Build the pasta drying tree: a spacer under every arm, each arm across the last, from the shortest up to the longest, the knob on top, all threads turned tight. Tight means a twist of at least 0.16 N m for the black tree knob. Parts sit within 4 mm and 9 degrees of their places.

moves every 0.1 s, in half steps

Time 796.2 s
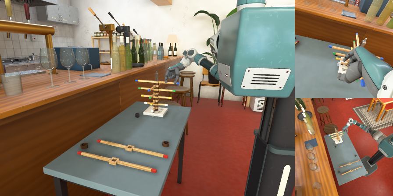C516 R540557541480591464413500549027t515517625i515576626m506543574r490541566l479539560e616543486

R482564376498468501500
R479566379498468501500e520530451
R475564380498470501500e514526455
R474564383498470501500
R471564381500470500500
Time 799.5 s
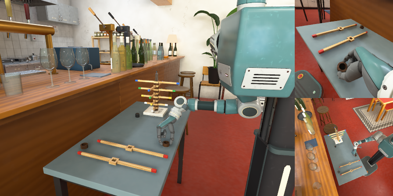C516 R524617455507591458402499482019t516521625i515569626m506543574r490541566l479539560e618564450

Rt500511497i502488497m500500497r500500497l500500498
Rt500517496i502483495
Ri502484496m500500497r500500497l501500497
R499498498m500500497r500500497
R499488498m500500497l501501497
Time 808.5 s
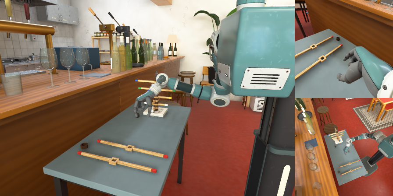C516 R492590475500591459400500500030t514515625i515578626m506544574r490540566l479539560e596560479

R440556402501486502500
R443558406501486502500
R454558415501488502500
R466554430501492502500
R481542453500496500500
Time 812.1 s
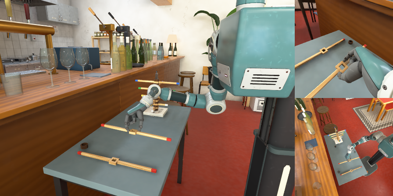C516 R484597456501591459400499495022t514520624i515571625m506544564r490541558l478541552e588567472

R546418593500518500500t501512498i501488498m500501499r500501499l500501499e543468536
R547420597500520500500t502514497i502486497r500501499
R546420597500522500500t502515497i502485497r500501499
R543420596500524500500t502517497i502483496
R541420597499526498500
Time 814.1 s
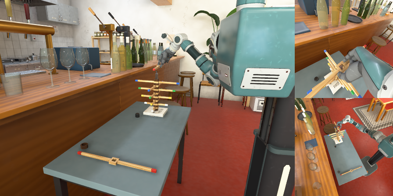C516 R524532568459591492482500598022t515521624i515570626m506545563r490543556l478542551e597537501

R515512539
R507508517t502514497i502485496
Rt501509498i501490498
Rt501508499i501492499
Rm500500501
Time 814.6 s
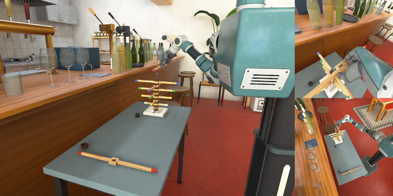C516 R526534574459591494485499599023t515520624i515571626m506545563r490543556l478542551e597536502

R501500498r500500501
Rl501500501
R495500497500502500500
R486500495499502498500
R476504494499502496500
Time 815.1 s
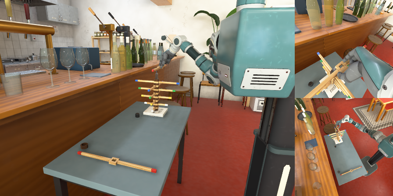C516 R524534574460591495486499599023t515520625i515571626m506545564r490543557l479542552e597535502

R467508493499504496500
R471518493
R484530496
R497538497
R501536498
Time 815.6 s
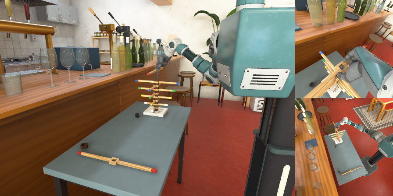C516 R519540573461592495488500599023t515520625i515571626m506545564r490543557l479542552e595536502

R503536497
R501538498
R501540498
R501532498
R501526498t500505499i500496499e505504495
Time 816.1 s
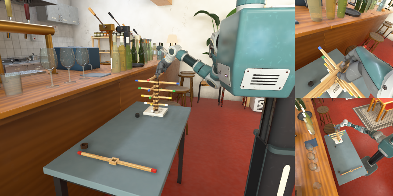C516 R519550573461592495488500599023t515520625i515571626m506545564r490543557l479542552e596541499

R501520498t500501500i500501500
R501512498t500499500
Rt500499500i500502500
Rt500498500i500502500
Rt500497500i500503500
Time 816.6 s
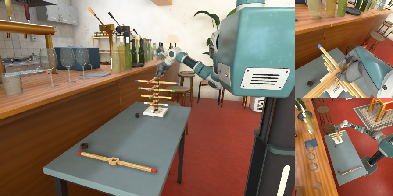C516 R519554573461592495487500599026t515518625i515573626m506545564r490543557l479542552e597541498

Rt500494500i500507500m500499504r500500502l500499502
Rt500496500i500505500m500500506l501497503
Rt500500499m500500506r500497504l501498503
R501490498t500502500m500499505r500499503l500499502
R503478497i500499500m500499504l500500502
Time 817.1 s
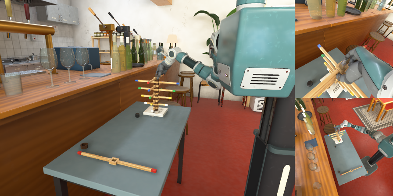C516 R519553573462592495488500599032t515514624i515579626m506544571r490541561l479539555e597541498

R514466498500500500500r500500502
R534464501m500500502l500500502
R548466499t500502499i500497499r500499504l500500503
R553474490t500507499i501492499m500500499r500500502l500500502
R542478466t500502500i500497500m499500500r500500502
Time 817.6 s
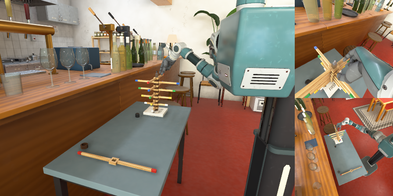C516 R528545573461592495488500599026t515518624i515575625m506544574r490540565l479539559e600541497

R524480437500498500500i500502500l500500501
R496480410500496500500m500500501e521518478
R473482387500494500500t500499500e516516481
R452488378500494500500
R437496378498492501500
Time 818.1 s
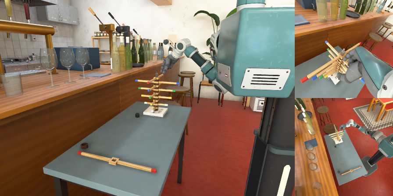C516 R525540549461592495485499599027t515517624i515576625m506544574r491540566l478539560e604546491

R426504383498492501500
R420510389498492501500
R415518395500492500500e472490520
R414526397500492500500e467486524
R413534402498492501500e457488524
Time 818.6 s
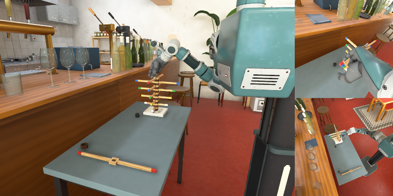C516 R504544521462592493479499598027t515517624i515577625m506544574r491540566l478539560e597545495

R414540405498492501500
R412548408499492502500
R413552410501492502500
R414558414501492502500
R415562416498492501500
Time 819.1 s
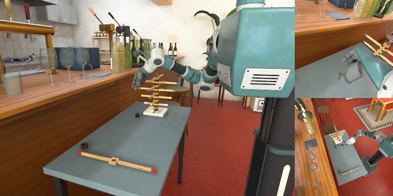C516 R480557498461592491472498596027t515517624i515577625m506544574r491540566l478539560e580546498

R415566418498492501500
R418568419501494502500
R419572418501494502500
R418574421499492502500
R419576425499492502500
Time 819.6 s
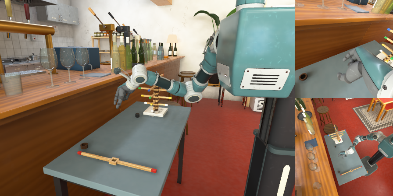C516 R459573479462592489467498594028t515517624i515577625m506544574r490540566l478539560e559558485

R422576426501494502500e440528440
R422578426500494500500e439522438
R420582429500494500500e441518435
R426580435501496502500e445512436
R437576445501496502500
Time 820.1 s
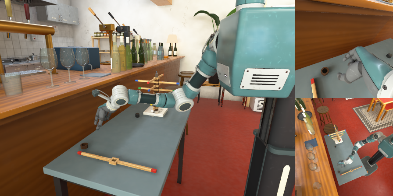C516 R435596458463592486460497592028t515517624i515577625m506544574r490540566l478539560e543564468

R454564461
R471546477
R485524492
R497510497
hold
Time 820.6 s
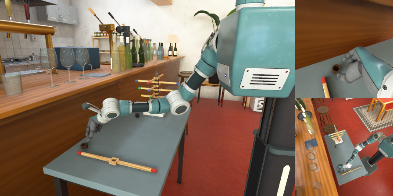C516 R427607452462592486459497591028t515517624i515577625m506544574r491540566l478539560e537565460

hold
hold
R495508495
R488518493
R480530489
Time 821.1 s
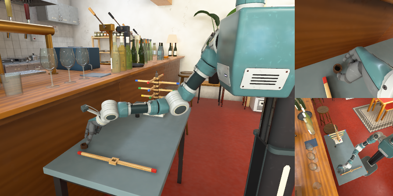C516 R425610451463592486459497591028t515517624i515577625m506544574r490540566l478539560e536565458

R480536489t500503500i500498500
R487534491t500505500i500495500
R497526497t500505500
R501514498t500504500i500496500
Rt500504500i500496500
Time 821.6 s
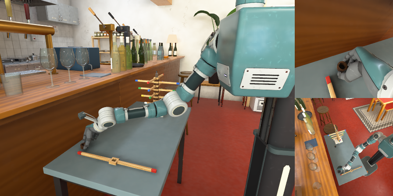C516 R423617450462592486459497591020t515523624i515572625m506544574r490540566l478539560e533565454

Rt500504500i500496500
Rt500501500i500499500
Rt500506499i500494499m500500498r500500499l500500499
Rt500512497i501488497m500500497r500500497l501500497
R502498499t501515496i502485496m500500497
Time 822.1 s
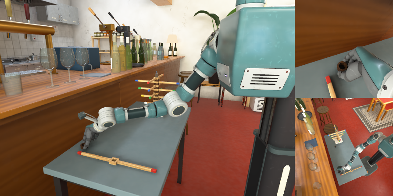C516 R423617449463592486459497591017t515524624i515569625m506544572r491540564l479539558e533565454

R502488499m500500497r500500497l501501497
R502470501t500511498i501490498m500500497r499500497e500496515
R508446506500498500500t500507499i500494499m500500497l500500498e503494526
R515426517m500500497r500500497l500500498e512492536
R533418537500498500500i501493499m500500497l500500498e527492553
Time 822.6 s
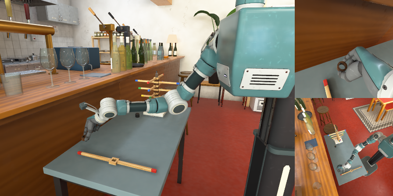C516 R425604452463592485458497591018t515524624i515570625m506544567r490540560l479540554e534564459

R549418557500496500500t500508498m500500497r500501498l500501498
R562424574500494500500t500510498i501490498m500500497r500501498l500501498
R568428583t500511497i501489497m500501498l500501498
R571432584500496500500t501512497i502487497m500501498r500501498
R571432584500496500500t501514497i502486497l500501499e568464583
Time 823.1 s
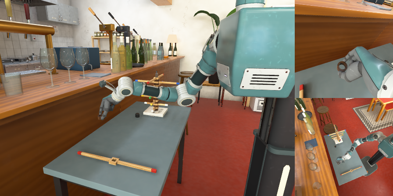C516 R442585473463591484455498589017t515524624i515569625m506545563r490542557l478541552e549560479

R570434587500496500500t501516496i502485496r499501499
R570434587500496500500r499501499
R571434584
R571434584500498500500t501511498i502490498r500501499
R571436586t501507499i501494499
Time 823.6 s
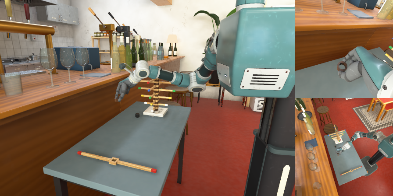C516 R461568497463591483453498588018t515524624i516569625m506545563r490543556l478542551e569547498

R571434586m500500501r500500501
R571434584
R569434585l501499501
R567432585
R568432587
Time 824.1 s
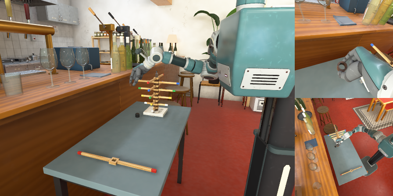C516 R480551520463591482453498588018t515524624i515570625m506545564r490543557l479541552e589530506

R568434589502502499500t500509498i501492498
R569436591502504499500t500511498i501490498r500500499l500501499
R569440593t500512497i501488497m500500499
R570446597500504500500t501514497i501487497
R571456599500506500500t502515496i502485496r500501499
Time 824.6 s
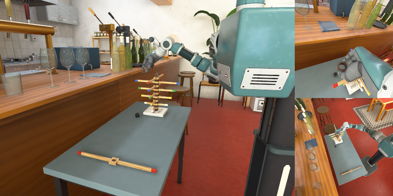C516 R499536545462591482455499589017t515525624i515569625m506545563r490543556l478542551e596532504

R571464601t501516496e507490502
R571474601502504499500e505486505
R571484601502504499500e502486506
R565498592502504499500e500488506
R557506578500504500500
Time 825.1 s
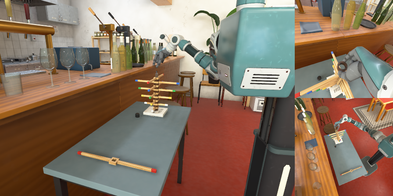C516 R517533571462591483457500591017t515525624i515569625m506545563r490543556l478542551e597529505

R540510553
R525508530502502499500
R511504511
Rt501511498i502489498
Rt501506499i501493499
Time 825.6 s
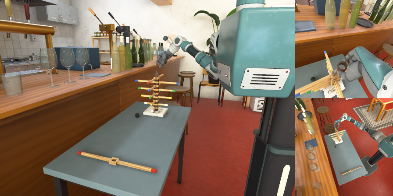C516 R522534577462591483458499591017t515525624i515570625m506545563r490543556l478542551e597528505

Rm500500501r500500501
Rl500499501
Rr500499501
hold
R499498496
hold
R501496496
hold
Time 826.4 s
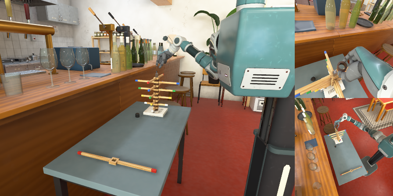C516 R522534577462591483458499591018t515524624i515570625m506545564r490542557l478541552e597528505

hold
R494502487
R490506478
R489514474
R489522476
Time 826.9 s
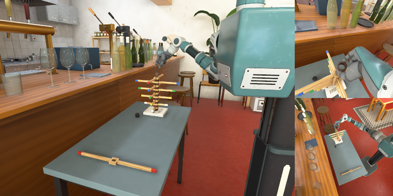C516 R520536574462591483458499591018t515524624i515570625m506545564r490542557l478541552e598530504

R494532485
R498536494
R501536498
R501530498
R501526498
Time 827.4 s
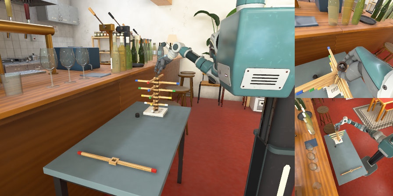C516 R519545572462591483458499591018t515524624i515570625m506545564r490542557l478541552e599534502

R501524498t500505499i501495499
R499520498t500502500i500498500
R499516498t500499500i500501500
R501510498t500499500i500501500
Rt500498500i500502500
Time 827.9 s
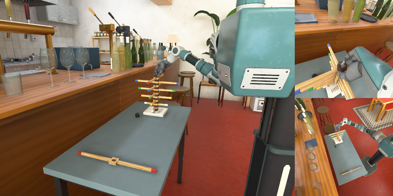C516 R519550572462591483458499591020t515523625i515571626m506545564r490542557l478541552e599537500

Rt500498500i500502500
Rt500495500i500505500m500500502r500499501l500500501
Ri500504500m500499505r500500502l501498503
Rm500500506r500499506l501498503
R501496498m500500506l501498503
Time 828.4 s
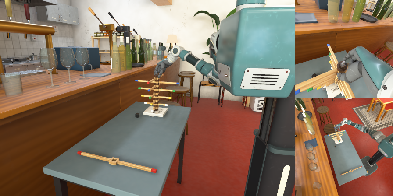C516 R519550572462591483458499591027t515518625i515576626m506544568r490541560l478539554e599537500

R511490501t500497500i500502500m500500505r500500504l501499503
R521480507t500498500r500500502
R533472514500498500500m500499502r500500502l500500502e507482509
R535466515500494500500
R514464506500490500500m500500501r500499501l500500501
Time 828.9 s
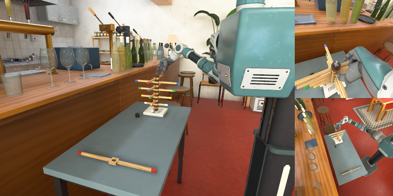C516 R525545575462591482457499590030t515516625i515578626m506543574r490541565l479538558e601534501

R483466490500484500500r500499501l500500501
R447470465500478500500l500501501
R423476440500472500500
R416486415500470500500
R420498398500470500500
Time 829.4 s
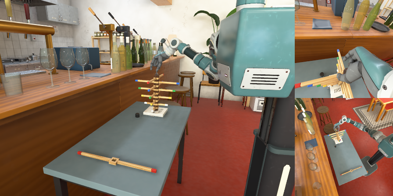C516 R511538565467591475439499579030t515516625i515578626m506544574r490540566l478539559e596530505

R429508387500472500500e496504499
R438516382500472500500e499506496
R446526380500472500500e500512494
R448532379499472502500
R452538378498474501500
